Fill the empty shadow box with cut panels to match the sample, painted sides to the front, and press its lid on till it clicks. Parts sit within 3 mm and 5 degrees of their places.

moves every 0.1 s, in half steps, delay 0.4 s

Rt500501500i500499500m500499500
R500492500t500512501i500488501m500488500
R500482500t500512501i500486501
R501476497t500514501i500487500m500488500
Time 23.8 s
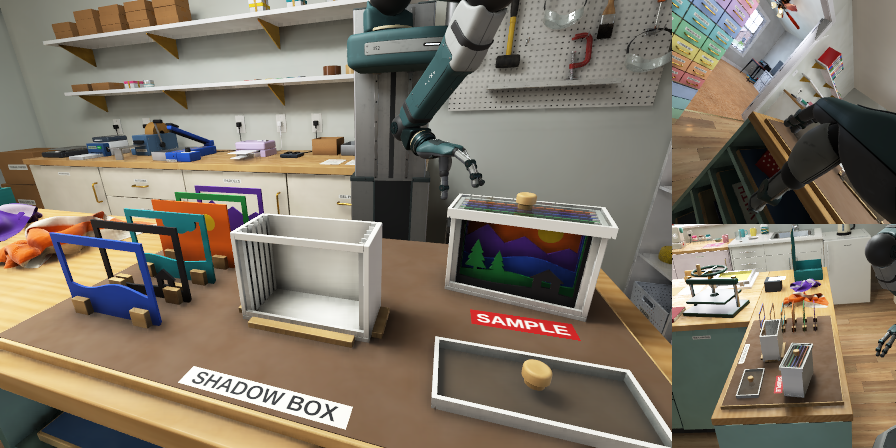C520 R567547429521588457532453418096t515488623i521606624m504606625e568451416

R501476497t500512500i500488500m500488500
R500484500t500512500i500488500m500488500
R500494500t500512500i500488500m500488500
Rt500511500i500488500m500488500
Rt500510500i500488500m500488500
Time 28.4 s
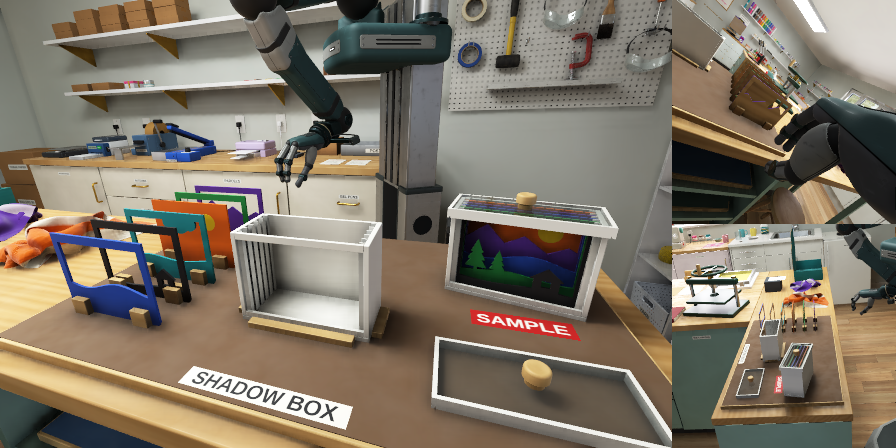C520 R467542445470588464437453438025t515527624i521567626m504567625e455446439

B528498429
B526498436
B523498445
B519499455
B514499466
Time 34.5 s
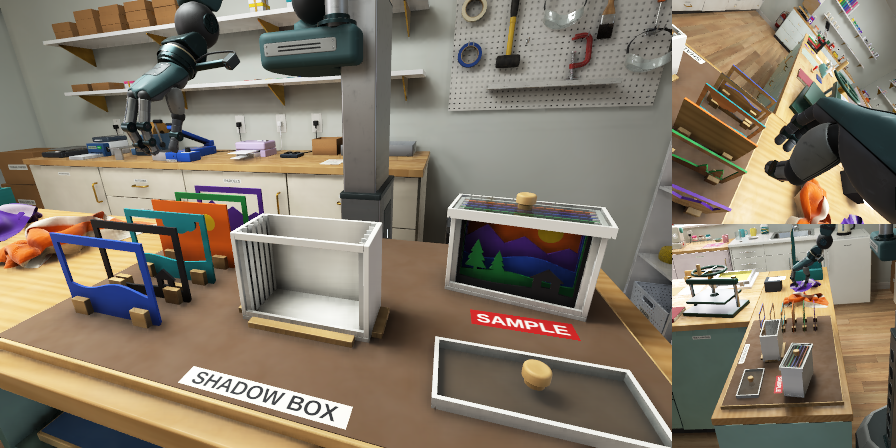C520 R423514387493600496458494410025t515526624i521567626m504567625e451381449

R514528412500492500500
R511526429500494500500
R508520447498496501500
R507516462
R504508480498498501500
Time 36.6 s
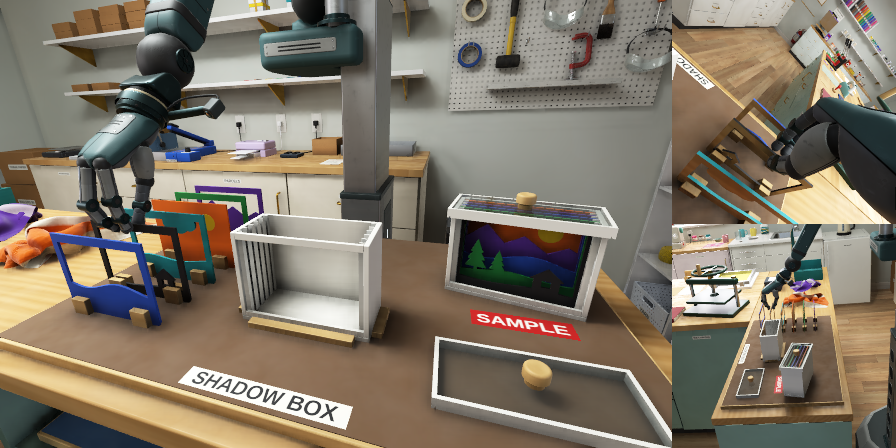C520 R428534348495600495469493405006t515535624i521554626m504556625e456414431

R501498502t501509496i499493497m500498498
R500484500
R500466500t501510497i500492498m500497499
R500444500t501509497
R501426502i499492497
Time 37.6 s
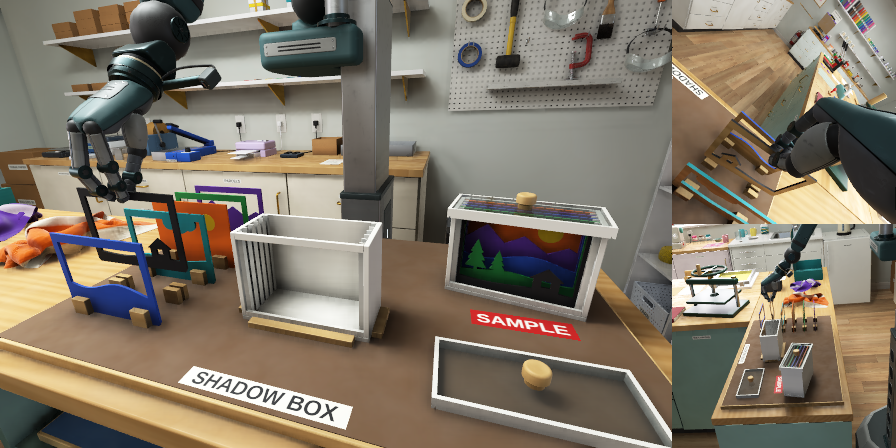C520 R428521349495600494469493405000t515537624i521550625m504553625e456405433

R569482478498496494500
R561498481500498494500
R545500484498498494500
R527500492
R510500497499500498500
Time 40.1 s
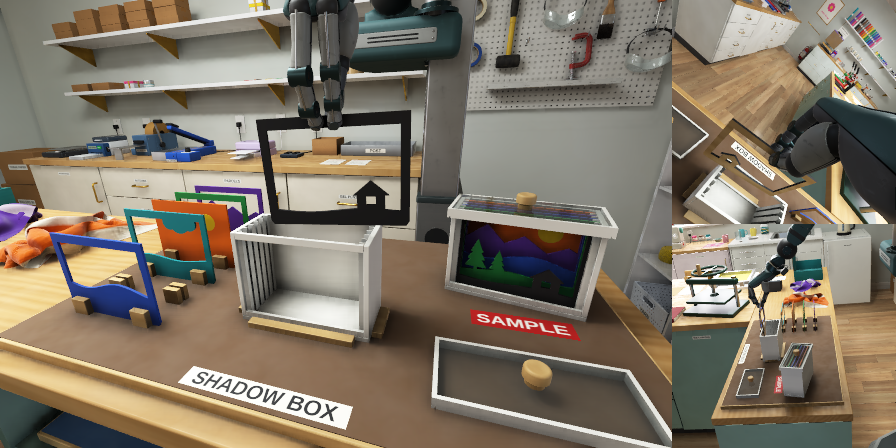C520 R496502327500600493472493404000t515538624i521551625m504553625e516391421

R480496509499506498500
R458492520499512496500
R454494521499514496500
R463500516499510496500
R478508509499506498500
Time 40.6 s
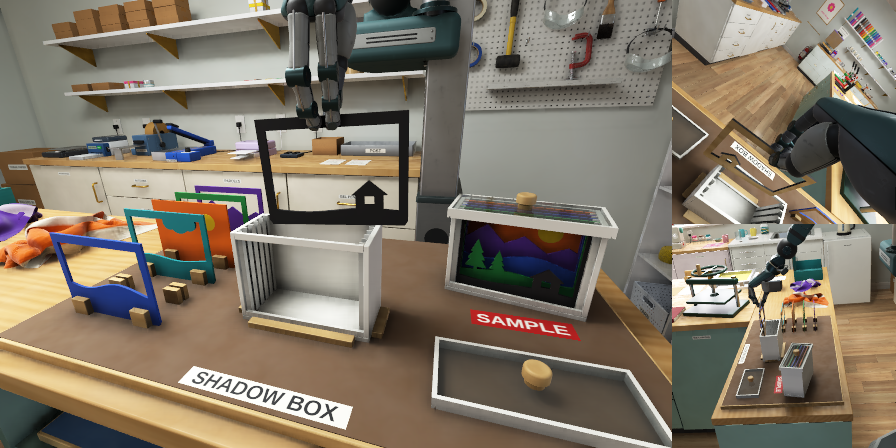C520 R496502327500600492472493404000t515538624i521551625m504553625e516391421

R491514505
R493514504
R491510505501500502500
R494510502
R498510501
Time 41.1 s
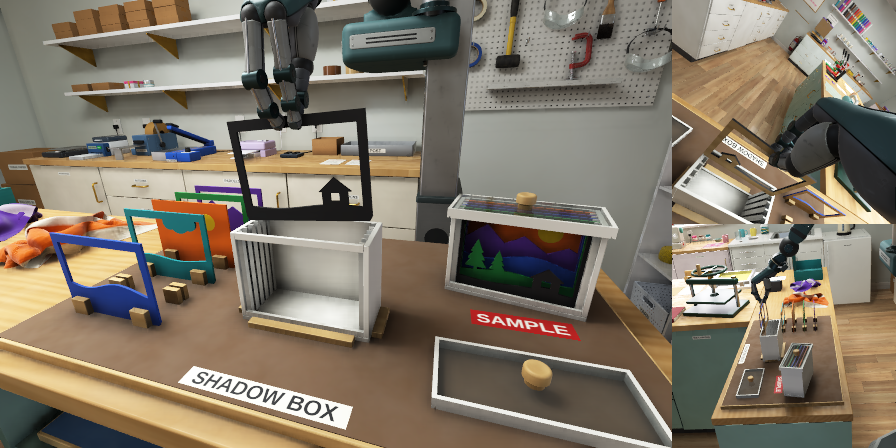C520 R486503331502600491463493407000t515538624i521551625m504553625e512390423

R502512499
R504512499
R504508501
hold
hold
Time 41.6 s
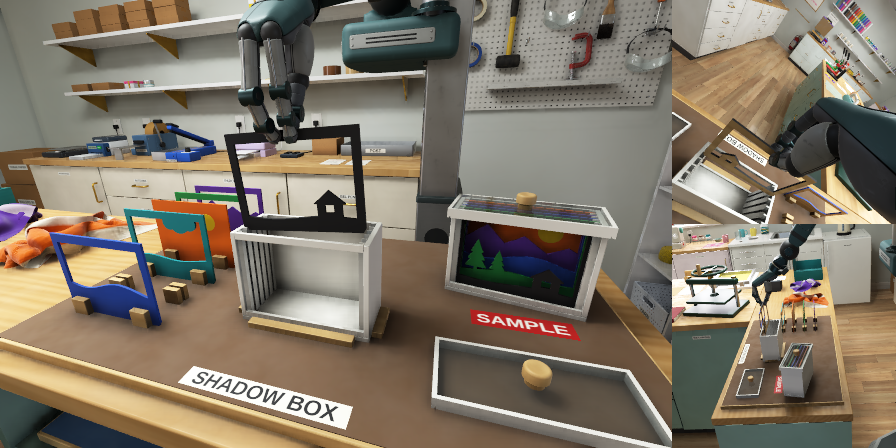C520 R485506331502600492463493407000t515538624i521551625m504553625e511392422

hold
R500486500
R500474500
R501470502
R501472502500500500500
R500482500
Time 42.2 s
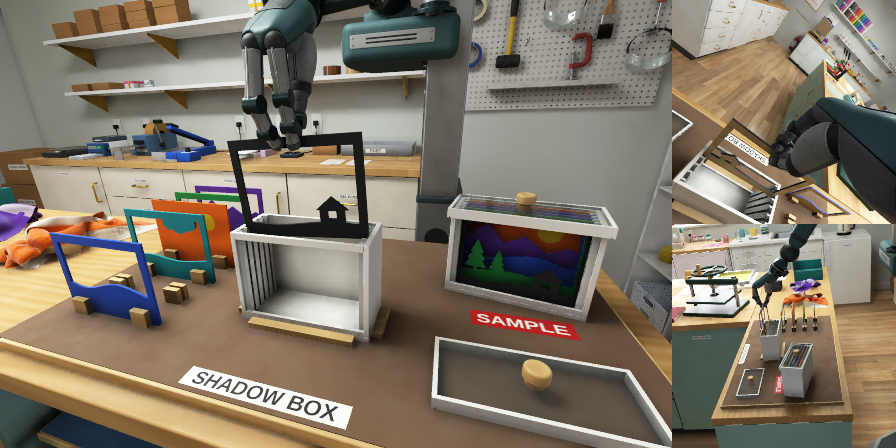C520 R486507331502600492463493407000t515538624i521551625m504553625e511393421

hold
hold
hold
R501500502496502499500
R501502504490502501500t502509497i499493497
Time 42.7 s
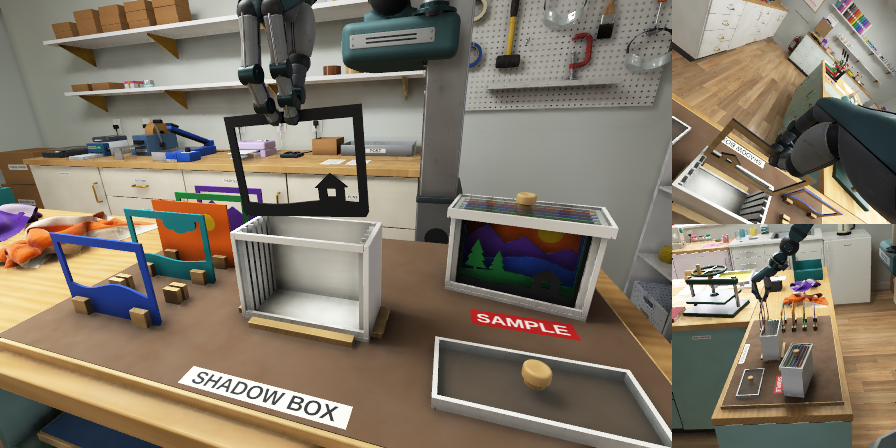C520 R486501331502600492463493407000t515538624i521551625m504553625e512389423

R501502504488502502500
R501504504492502501500
R501510502496500501500
R500516500
R498516501
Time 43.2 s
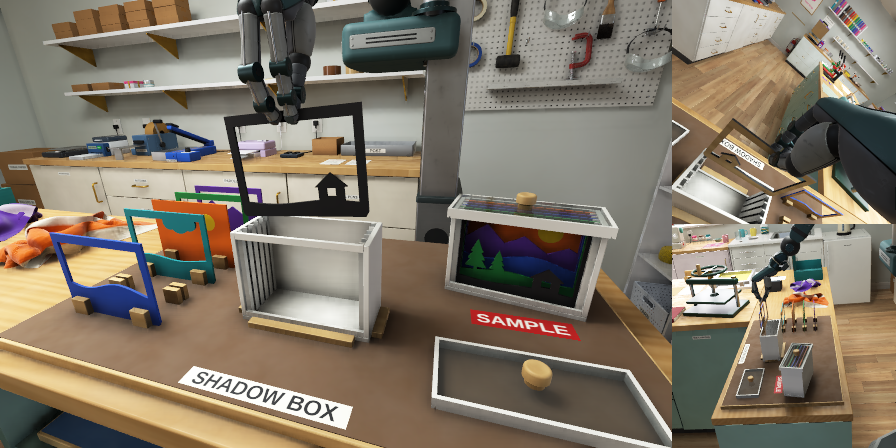C520 R486501331501599488462490408000t515538624i521551625m504553625e512388423

R494510502
R495508504
R499510503
R502514499
R504514499
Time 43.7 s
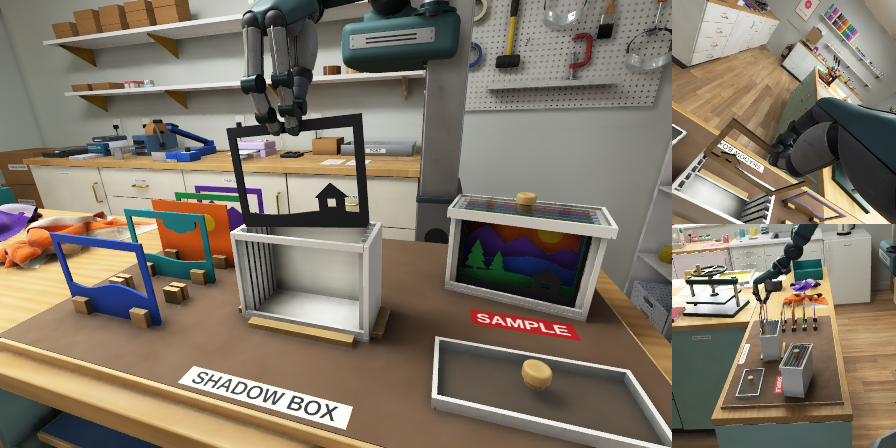C520 R486504331500599484462486409000t515538624i521551625m504553625e511390422

hold
hold
hold
hold
R500486500
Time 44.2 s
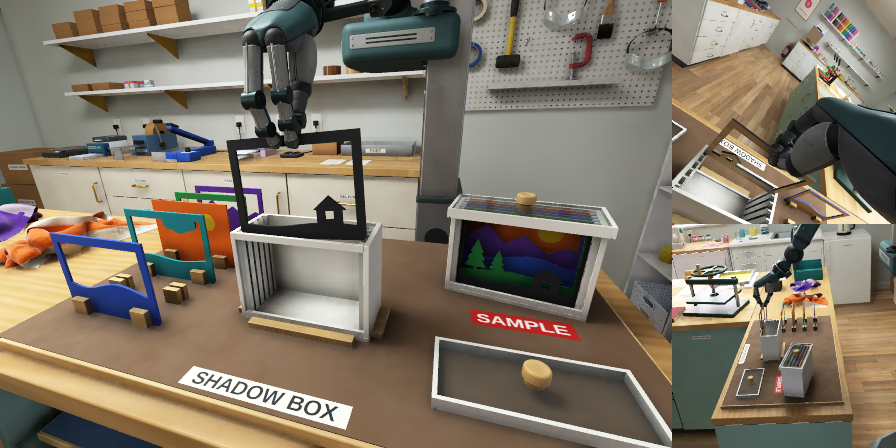C520 R485507331500599485462486409000t515538624i521551625m504553625e511392421

R500472500
R501466502
R501470502
R500480500
hold
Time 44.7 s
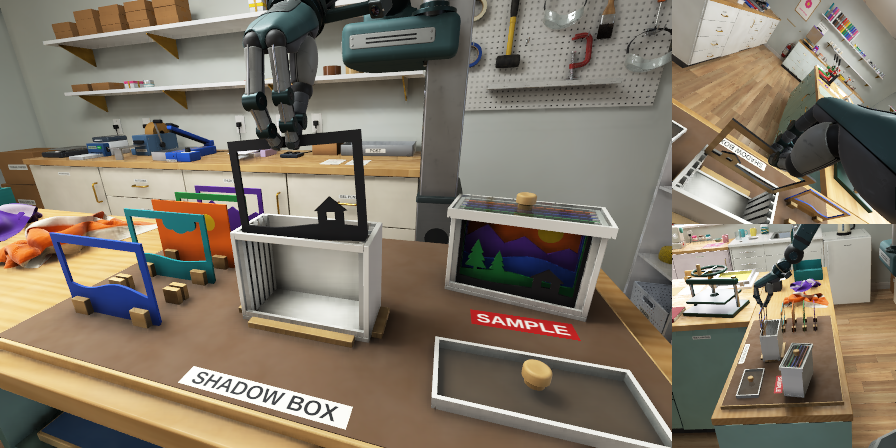C520 R486507331500599484462486409000t515538624i521551625m504553625e511391422

hold
hold
R501500502504500499500
R499502503510500497500
R498510501
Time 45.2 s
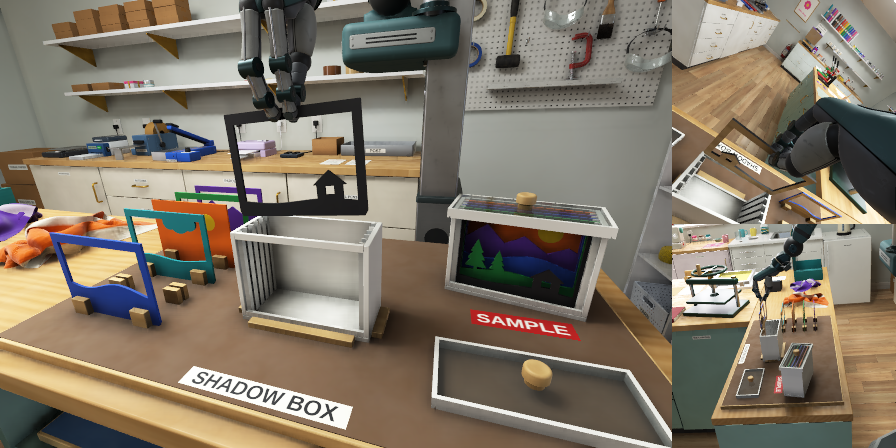C520 R486500331500599484462486409000t515538624i521551625m504553625e512387424

R498516501
R496518501
R495516504
R497512503
R500512500
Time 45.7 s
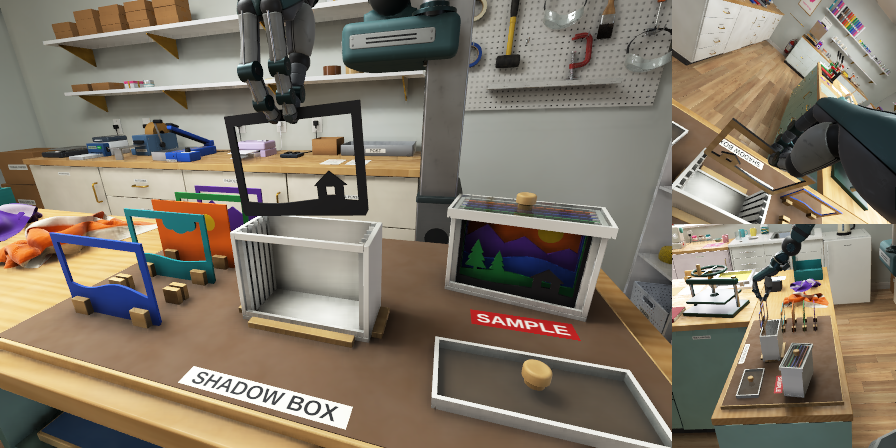C520 R485501332502599489462490408000t515538624i521551625m504553625e512388423

R504512499
R506512500
R504506499
R502502499
hold
